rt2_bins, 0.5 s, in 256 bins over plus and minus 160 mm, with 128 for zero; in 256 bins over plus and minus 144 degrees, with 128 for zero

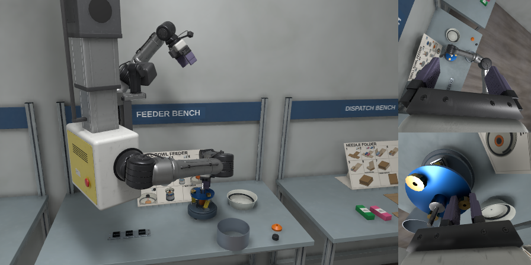R 568 7 143, 0 0 -100, 80 60 0, 22. L 470 45 803, 50 -32 -80, -27 -94 20, 94. Base. Camera -470 -1156 922, 62 73 -29, 77 -64 2

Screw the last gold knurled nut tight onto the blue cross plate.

0 128 128 128 128 128 99 153 128 128 128 128 128 128 0 128 128 128
